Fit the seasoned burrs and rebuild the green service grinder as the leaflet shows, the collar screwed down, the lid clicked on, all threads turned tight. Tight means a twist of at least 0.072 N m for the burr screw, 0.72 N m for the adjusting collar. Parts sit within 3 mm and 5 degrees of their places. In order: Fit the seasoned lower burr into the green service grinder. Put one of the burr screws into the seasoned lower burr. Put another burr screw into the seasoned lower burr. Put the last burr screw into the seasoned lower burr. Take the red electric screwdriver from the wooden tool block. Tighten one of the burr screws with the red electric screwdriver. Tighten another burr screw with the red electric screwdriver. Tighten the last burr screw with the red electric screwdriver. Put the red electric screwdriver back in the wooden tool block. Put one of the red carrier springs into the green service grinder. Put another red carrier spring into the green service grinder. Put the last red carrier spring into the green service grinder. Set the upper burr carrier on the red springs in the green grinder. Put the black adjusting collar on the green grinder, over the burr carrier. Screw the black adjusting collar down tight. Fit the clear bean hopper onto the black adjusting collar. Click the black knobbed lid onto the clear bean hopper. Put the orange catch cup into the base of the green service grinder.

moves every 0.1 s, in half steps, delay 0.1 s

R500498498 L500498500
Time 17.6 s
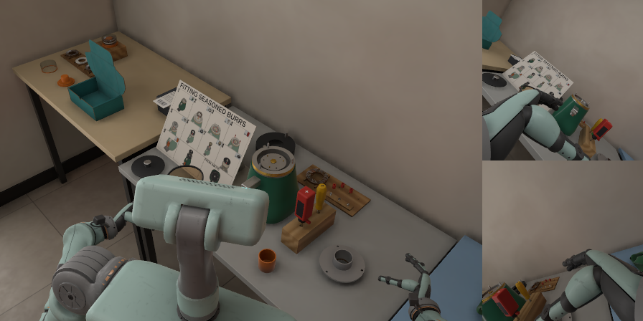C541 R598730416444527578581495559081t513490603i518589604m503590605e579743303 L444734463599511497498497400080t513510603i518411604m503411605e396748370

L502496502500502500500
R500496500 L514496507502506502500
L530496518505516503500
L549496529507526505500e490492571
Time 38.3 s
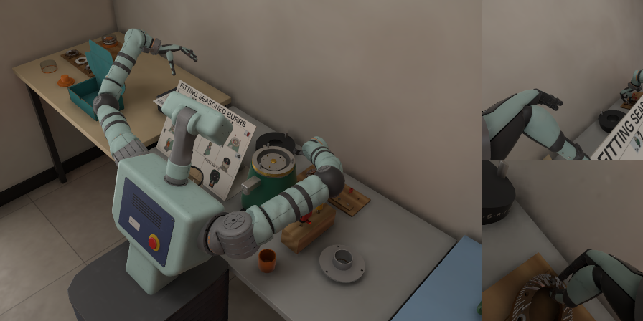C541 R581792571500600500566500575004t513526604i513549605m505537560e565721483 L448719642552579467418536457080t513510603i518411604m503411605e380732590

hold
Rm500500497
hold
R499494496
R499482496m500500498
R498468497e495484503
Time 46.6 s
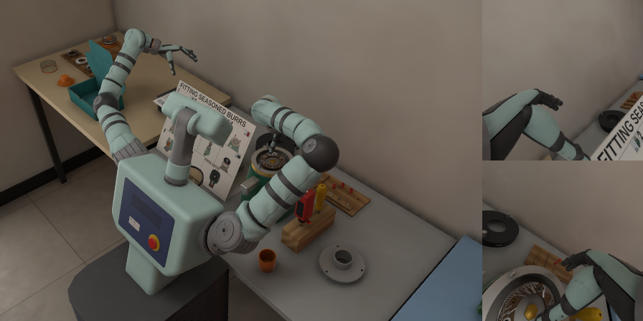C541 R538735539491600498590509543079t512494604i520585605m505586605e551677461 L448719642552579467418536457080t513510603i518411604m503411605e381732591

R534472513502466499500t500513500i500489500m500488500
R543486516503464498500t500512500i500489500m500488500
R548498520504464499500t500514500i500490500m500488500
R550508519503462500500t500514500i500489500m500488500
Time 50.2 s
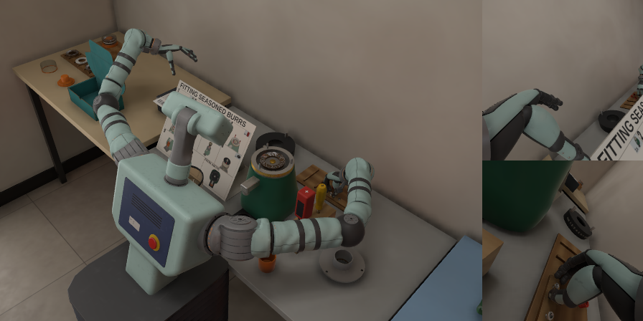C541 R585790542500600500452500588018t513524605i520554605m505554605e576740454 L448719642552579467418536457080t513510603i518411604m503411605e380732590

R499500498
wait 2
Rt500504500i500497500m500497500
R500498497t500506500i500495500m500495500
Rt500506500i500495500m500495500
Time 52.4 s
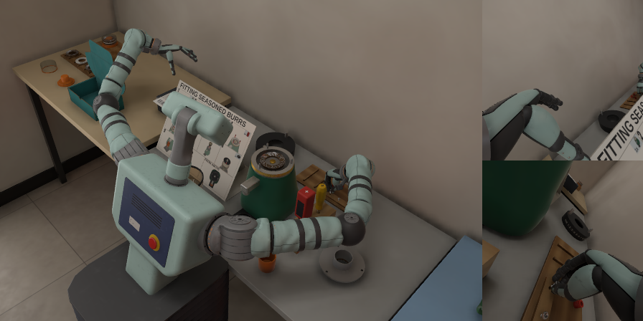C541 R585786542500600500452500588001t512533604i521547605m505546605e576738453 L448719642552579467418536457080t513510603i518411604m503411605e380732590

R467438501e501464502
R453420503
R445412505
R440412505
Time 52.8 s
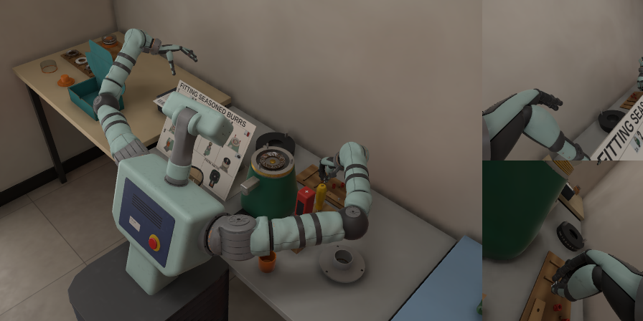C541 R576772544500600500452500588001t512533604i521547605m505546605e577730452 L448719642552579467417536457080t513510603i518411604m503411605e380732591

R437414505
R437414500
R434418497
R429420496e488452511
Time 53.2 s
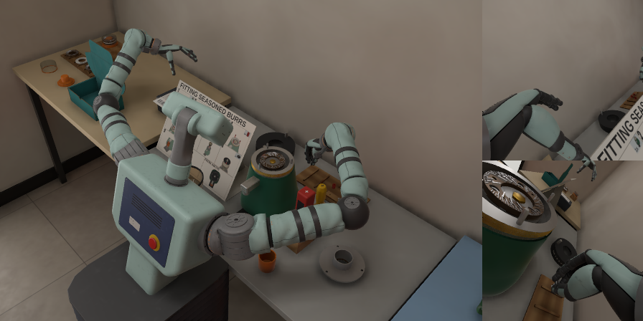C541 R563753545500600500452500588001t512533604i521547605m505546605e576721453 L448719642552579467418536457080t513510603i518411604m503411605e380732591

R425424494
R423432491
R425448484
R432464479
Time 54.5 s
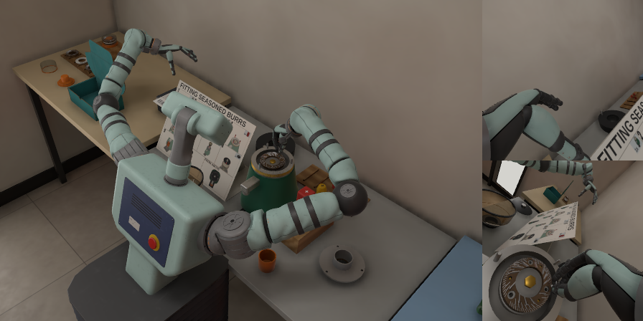C541 R535739540500600500452500588001t512533604i521547605m505546605e572708452 L448719642552579467418536457080t513510603i518411604m503411605e380732591

R500510497
R500508497
R500508497
hold
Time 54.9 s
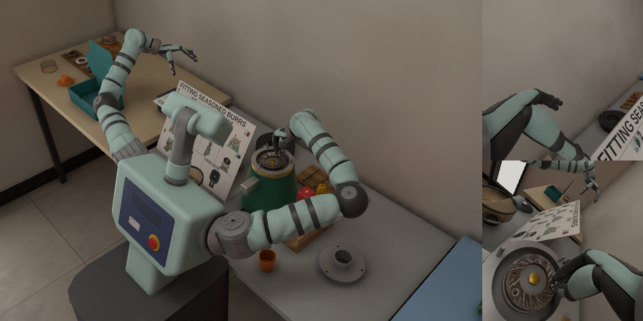C541 R535741540500600500452500588001t512533604i521547605m505546605e573709452 L448719642552579467418536457080t513510603i518411604m503411605e380732590

hold
hold
Rt500502500i499498500
Rt501500500i500499500m500499500
Rt500499500i500501500m500501500
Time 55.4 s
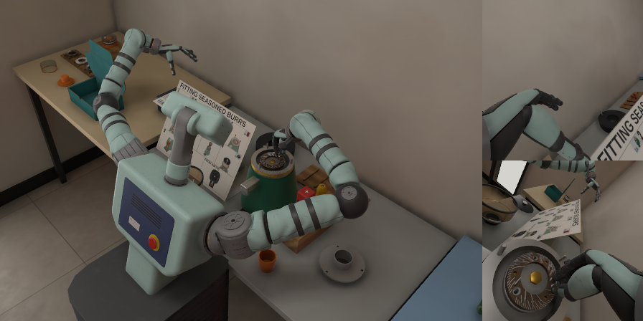C541 R536742540500600500452500588001t512533605i521547606m505546605e573709452 L448719642552579467418536457080t513510603i518411604m503411605e380732591

Rt500498500i500502500m500502500
Rt500498500i500503500m500503500
Rt500497500i500503500m500504500
Rt500493499i500506499m500507500
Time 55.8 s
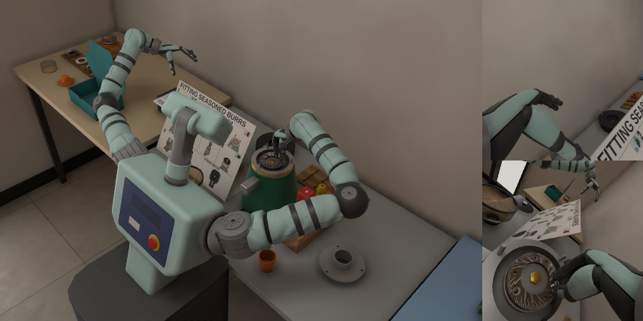C541 R536742540500600500452500588006t512531605i521550606m505548605e573709452 L448719642552579467418536457080t513510603i518411604m503411605e380732590

Rt500494500i499504500m500505500
hold
hold
hold
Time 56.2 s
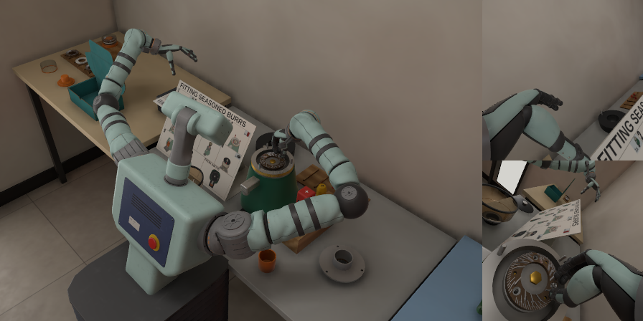C541 R536742540500600500452500588017t512525605i520554606m505554605e573709452 L448719642552579467418536457080t513510603i518411604m503411605e380732590

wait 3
R499496496
R499492496
R499486498
R499482498
R500476497
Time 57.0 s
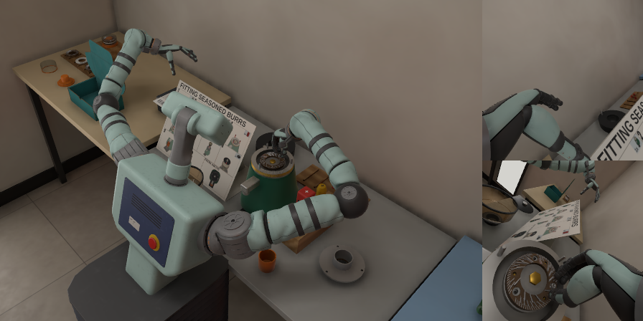C541 R535741540500600500452500588017t512525605i520554606m505554605e573709452 L448719642552579467418536457080t513510603i518411604m503411605e380732591

R500470497
R499474496
R499486496
hold
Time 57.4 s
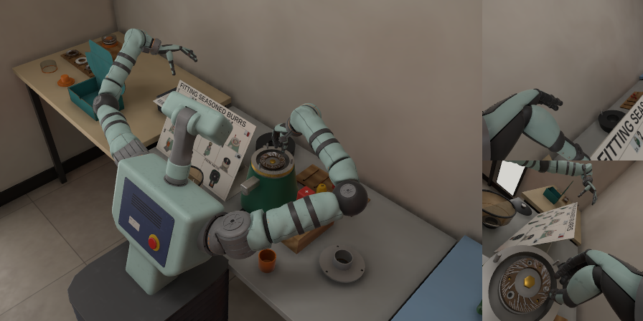C541 R535736540500600500452500588017t512525605i520554606m505554605e572707453 L448719642552579467418536457080t513510603i518411604m503411605e380732591

hold
R525494494
R550496492
R571516490e508520480
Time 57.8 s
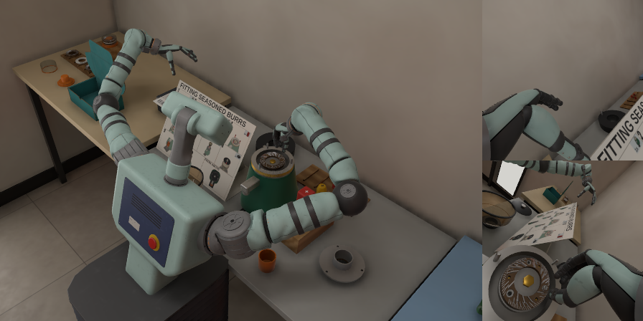C541 R539735540500600500452500588017t512525605i520554606m505554605e572708451 L448719642552579467418536457080t513510603i518411604m503411605e380732590

R584540490e511530480
R588554490e512538486
R584562490e512542489
R580566493e511544495
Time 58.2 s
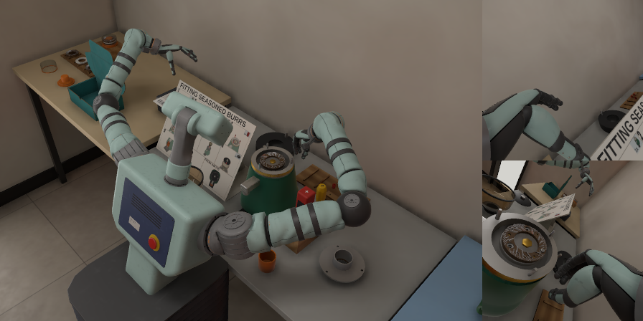C541 R555743538499600500452500588017t512525605i520554606m505554605e574713447 L448719642552579467418536457080t513510603i518411604m503411605e380732591

R579568494e509542499
R576570493
R573570493
R571574494
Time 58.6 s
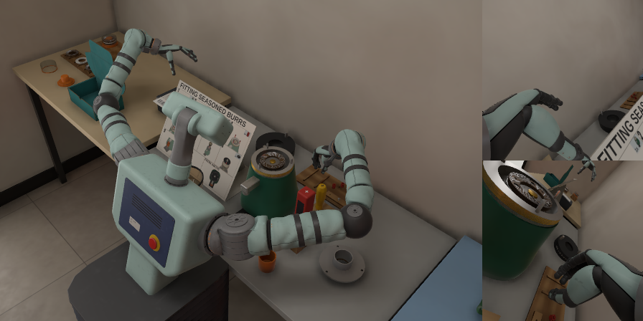C541 R573759537499600500452500588017t512525605i520554606m505554605e576722446 L448719642552579467418536457080t513510603i518411604m503411605e380732591

R568576496
R561570496
R549562497
R535550498
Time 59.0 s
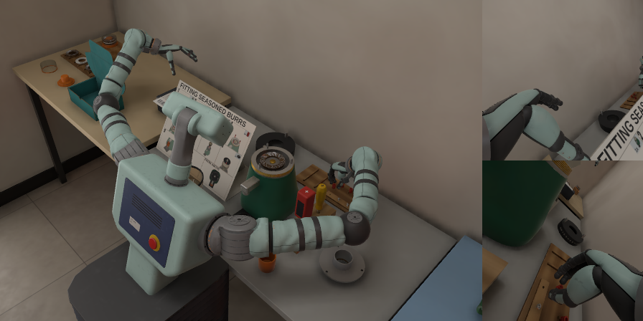C541 R588776537499600500452500588017t512525605i520554606m505554605e577732449 L448719642552579467418536457080t513510603i518411604m503411605e380732591

R525536497
R510518498
hold
R499496498
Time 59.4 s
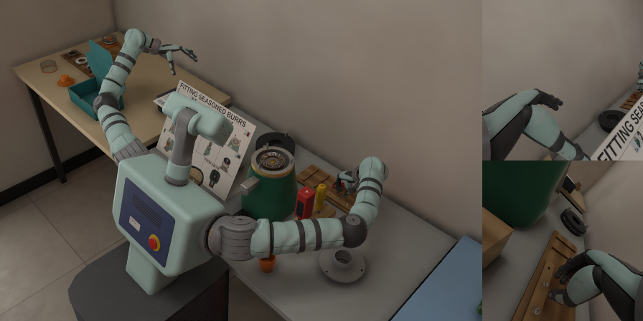C541 R594785537499600500452500588017t512525605i520554606m505554605e577737451 L448719642552579467418536457080t513510603i518411604m503411605e380732591

hold
R498498497
R491508494
R485520493502500499500e499504496
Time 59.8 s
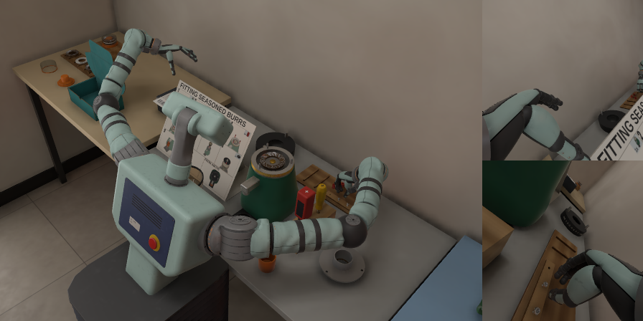C541 R593785536500600500452500588017t512525605i520554606m505554605e577738450 L448719642552579467418536457080t513510603i518411604m503411605e380732591

R488524494
R495522493
R498514497
hold
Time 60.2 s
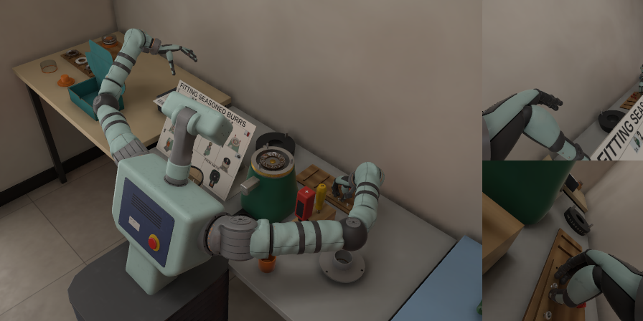C541 R592790536500600500452500588017t512525605i520554606m505554605e577739449 L448719641552579467418536457080t513510603i518411604m503411605e380732590

hold
Rt500505500i500496500m500497500
Rt500507500i500494500m500495500
R499496498i500494500m500495500
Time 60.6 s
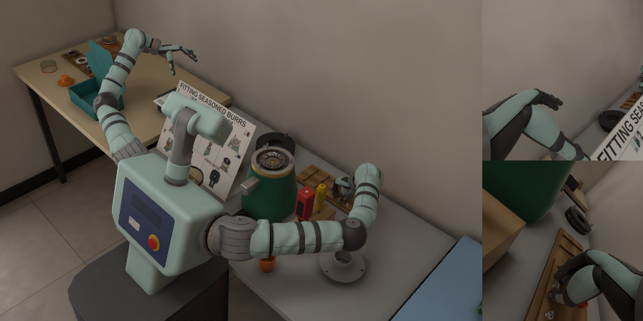C541 R592790536500600500452500588015t512525605i520552606m505553605e577739449 L448719641552579467418536457080t513510603i518411604m503411605e380732590

Rt500508499i500493499m500495500
Rt500507499i500493499m500495500
Rm500495500
Rt501502499i500499499m500499499
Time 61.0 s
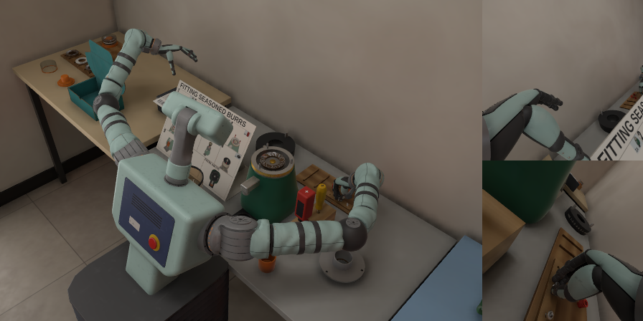C541 R592790536500600500452500588002t512532605i520545606m505547606e577739449 L448719642552579467418536457080t513510603i518411604m503411605e380732591

Rt501505498i499499499m500499498
hold
Rt501506498i499497499m500498499
hold
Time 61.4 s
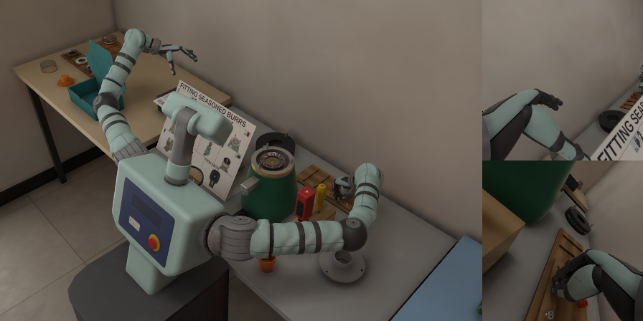C541 R592790536500600500452500588001t513532604i520546605m506547605e577739449 L448719642552579467418536457080t513510603i518411604m503411605e380732590

hold
R500490497
R500484497
R499482498
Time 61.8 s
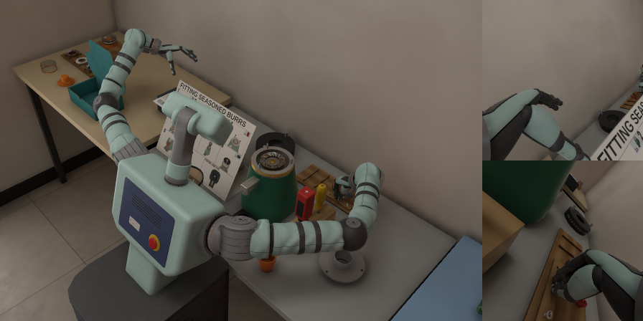C541 R592789536500600500452500588001t513532604i520545605m506547605e577738449 L448719642552579467418536457080t513510603i518411604m503411605e380732590

R498482497
R494472499
R487458502
R473438504
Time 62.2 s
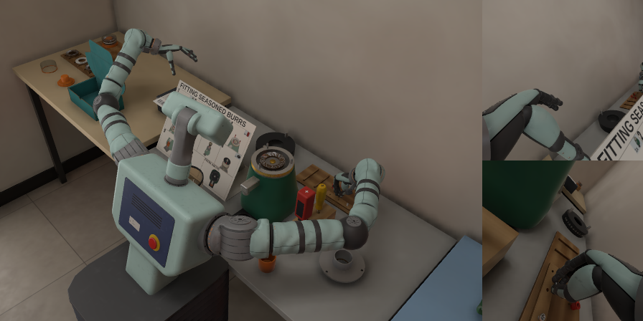C541 R591784536500600500452500588001t513533604i520545605m506547605e577736449 L448719642552579467418536457080t513510603i518411604m503411605e380732590

R462422505
R451414507
R444414507
R439416504e495452503
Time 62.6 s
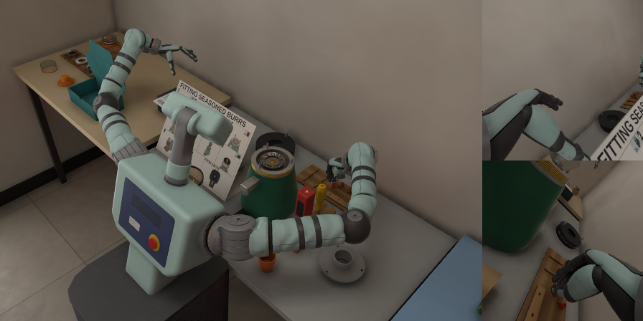C541 R582768538501600501452500588001t513533604i520545605m506547605e577729448 L448719641552579467418536457080t513510603i518411604m503411605e380732590

R433420503
R431424502
R427428500t500504499m500497499
R421434499
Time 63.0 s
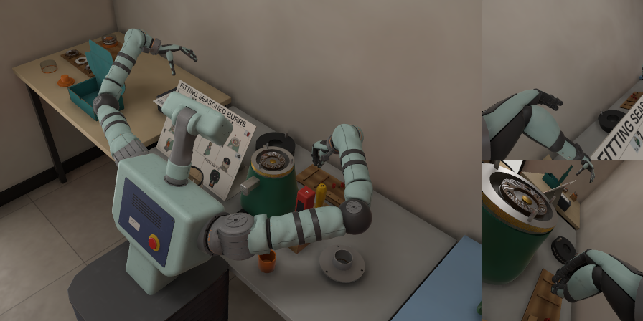C541 R567751539501600500452500588001t513532604i520545605m506547605e576719447 L448719642552579467418536457080t513510603i518411604m503411605e380732591

R417440497
R412446496
R408454494
R405464490
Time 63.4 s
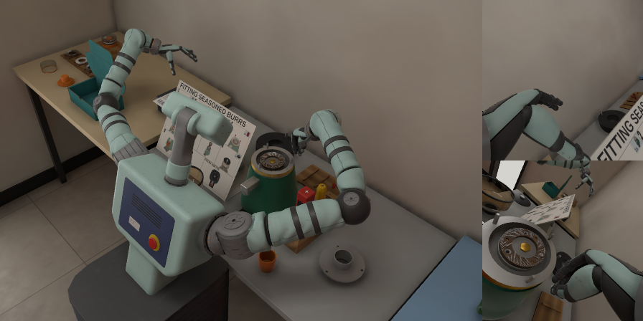C541 R548739539501600500452500588001t512532605i520545605m506547605e574711449 L448719642552579467418536457080t513510603i518411604m503411605e380732591

R406472488
R413484488e489474515
R424498489e489476515
R444508490e494492516
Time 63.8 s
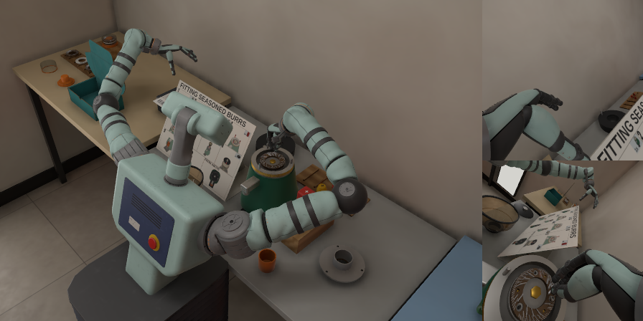C541 R526735537501600500452500588001t512532605i520545605m506547605e570703452 L448719642552579467418536457080t513510603i518411604m503411605e380732591

R464514491e501506512
R481510494e500504510
hold
hold
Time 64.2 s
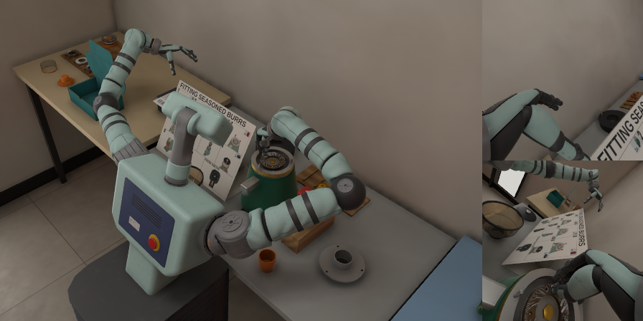C541 R521737536500600500452500588001t512532605i520545605m506547605e570703453 L448719642552579467418536457080t513510603i518411604m503411605e381732591

hold
R502508499
R502518499
R500516497
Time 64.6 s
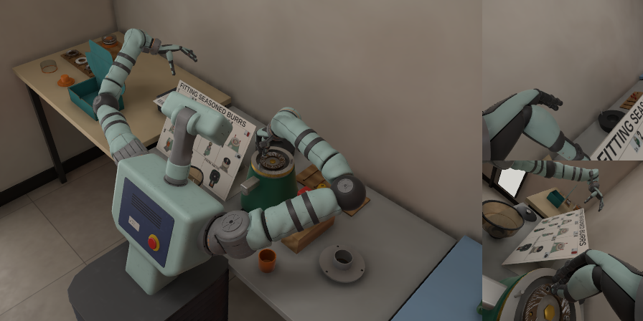C541 R521739536500600500452500588001t512532605i520545605m506547605e570703453 L448719642552579467418536457080t513510603i518411604m503411605e380732591

R500510497
R500506497
R499506498
hold
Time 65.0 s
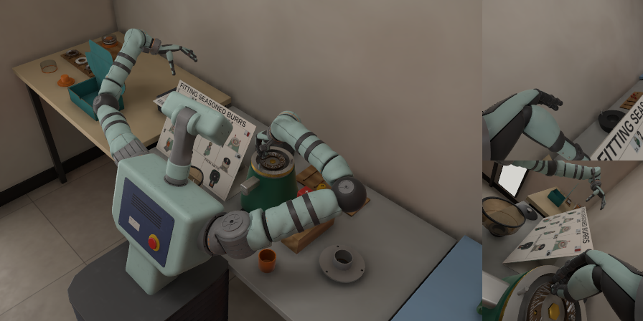C541 R521741536500600500452500588001t512532605i520545605m506547605e571705454 L448719642552579467418536457080t513510603i518411604m503411605e380732591

hold
R499498496
hold
Rt500504499i500498500m500499500
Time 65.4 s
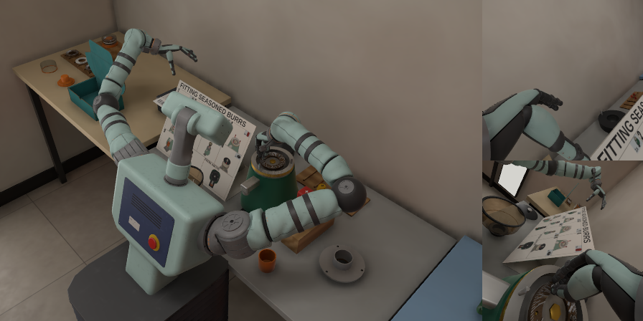C541 R521742536500600500452500588001t512532605i520545605m506547605e571705454 L448719642552579467418536457080t513510603i518411604m503411605e380732591

Rt500501500i500499500
Rt500499500i500501500m500501500
R500496497t500499500
Rt500498500i500502500m500502500
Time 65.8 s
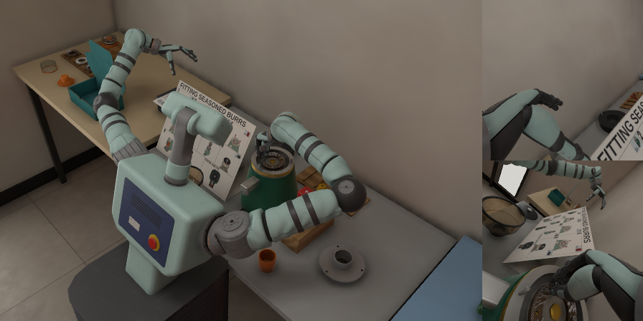C541 R521742536500600500452500588003t512530605i521546605m506548605e571705454 L448719642552579467418536457080t513510603i518411604m503411605e380732591

Rt500497500i500503500m500503500
Rt500495500i500507500m500506500
hold
hold
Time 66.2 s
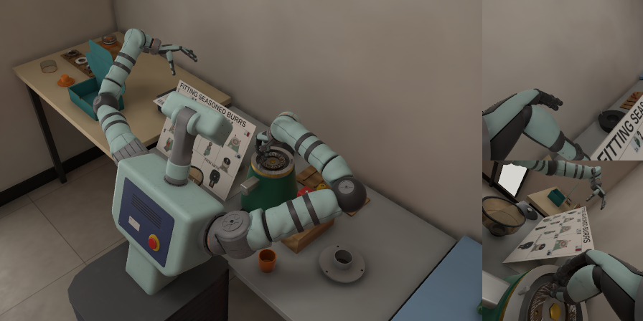C541 R521742536500600500452500588012t512527605i520550605m506552605e571705454 L448719642552579467418536457080t513510603i518411604m503411605e380732591

hold
hold
hold
Ri499501500
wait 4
R500494497
R500490497
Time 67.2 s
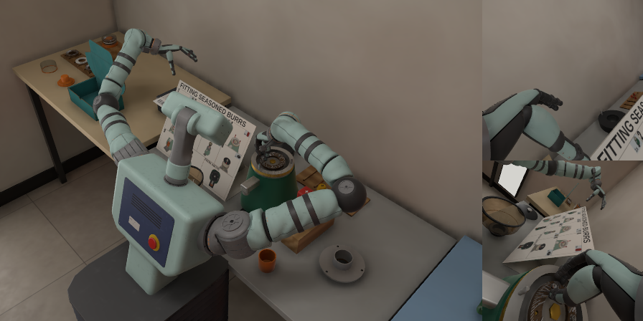C541 R521742536500600500452500588016t512525605i520554605m506554605e571705454 L448719642552579467418536457080t513510603i518411604m503411605e380732591

R499484496
R499478496
R499472498
R499470498
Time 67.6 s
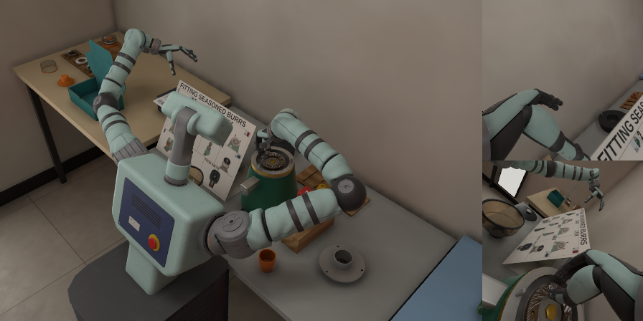C541 R521738536500600500452500588016t512525605i520554605m506554605e571704453 L448719642552579467418536457080t513510603i518411604m503411605e380732591

R500480497
hold
hold
hold
R521486495t501499500
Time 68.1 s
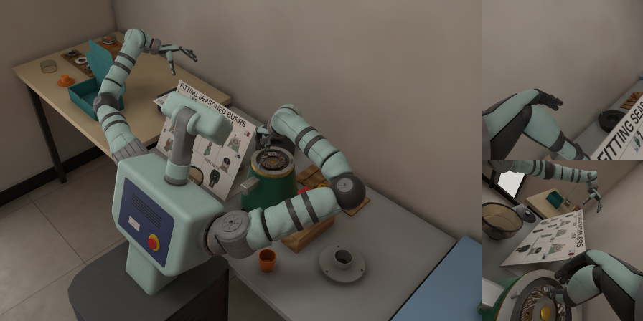C541 R522735536500600500452500588016t512525605i520554605m506554605e570702454 L448719642552579467418536457080t513510603i518411604m503411605e380732591

R547478494
R575488492
R592504489
R600518489
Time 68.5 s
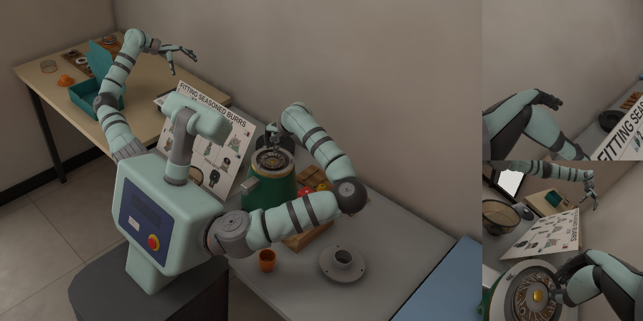C541 R531733536500600500452500588017t513524605i520554605m506554605e571704450 L448719642552579467418536457080t513510603i518411604m503411605e380732591

R598526490
R595534490
R594540491e509530489
R591548490e508528490
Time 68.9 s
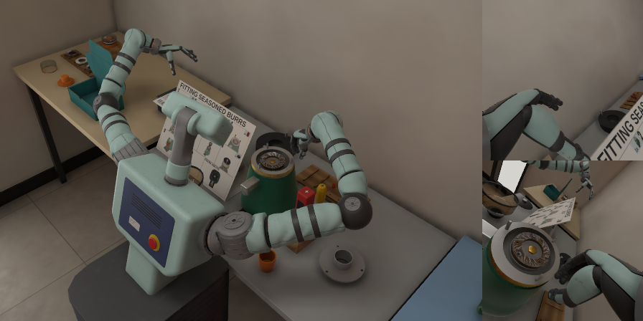C541 R553739534500600501452499588017t513524605i520554605m506554605e574711444 L448719642552579467418536457080t513510603i518411604m503411605e380732591

R586552491
R584556490
R581560490
R578566489
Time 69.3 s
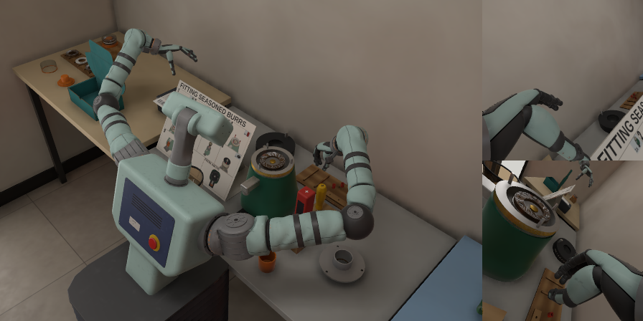C541 R573751533500600500452499588017t513524605i520554605m506554605e576718442 L448719642552579467418536457080t513510603i518411604m503411605e380732591

R574570490
R568572492
R563574492499500498500
R554572494
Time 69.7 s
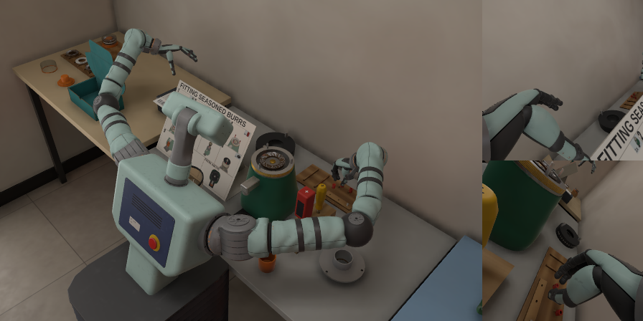C541 R591769531500600500452500587017t513524605i520554605m506554605e577729445 L448719642552579467418536457080t513510603i518411604m503411605e380732591

R543564495e500534524
R530552494e499526520
R518538495e499522516
R508518497
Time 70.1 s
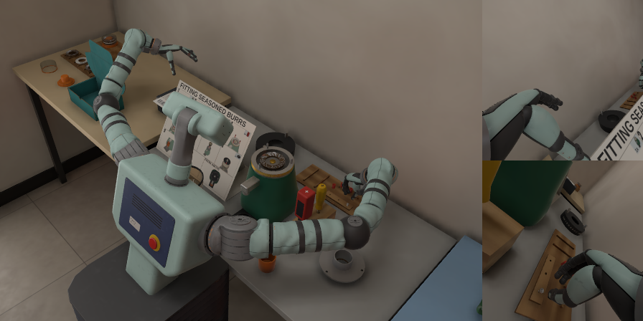C541 R600783530500600500452500587017t513524605i520554605m506554605e577735448 L448719642552579467418536457080t513510603i518411604m503411605e380732591

hold
hold
hold
hold
R491510494
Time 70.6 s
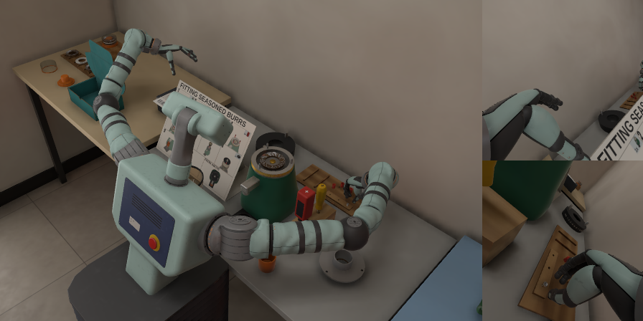C541 R600785530500600500452500588017t513524605i520554605m506554605e577736448 L448719642552579467418536457080t513510603i518411604m503411605e380732591

R481522491
R485524493
R495522496
R498512497
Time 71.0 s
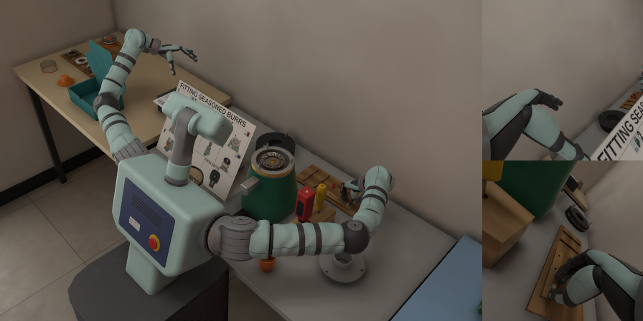C541 R598789529500600500452500588017t513524605i520554605m506554605e577738446 L448719641552579467418536457080t513510603i518411604m503411605e380732591

hold
R499500498
hold
Rt500504500i500497500m499497500
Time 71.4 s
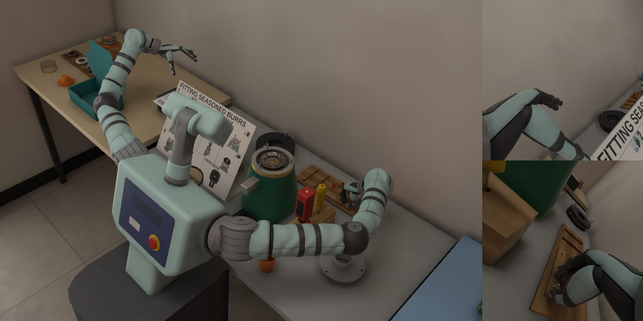C541 R598790529500600500452500588017t513524605i520554605m506554605e577738446 L448719641552579467418536457080t513510603i518411604m503411605e380732591

R500498497t500507500i500495500m499494500
Ri500495500
R499498498t500507500i500494500m500494500
Rt500507500i500494500m500495500
